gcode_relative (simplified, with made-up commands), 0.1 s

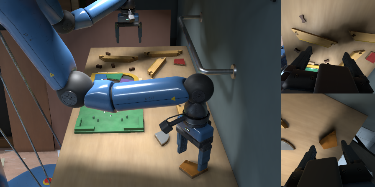R 516 -427 50, 0 0 -100, 25 -97 0, 76. L 567 351 111, 0 0 -100, 95 -30 0, 94. Base. Camera 168 -1032 668, 27 82 -51, 95 -32 -1

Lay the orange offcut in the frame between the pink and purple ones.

T1 G91 G1 X-0.3 Y0.6 Z-1.9 A-0.1 B-0.2 C0.0 S76.5
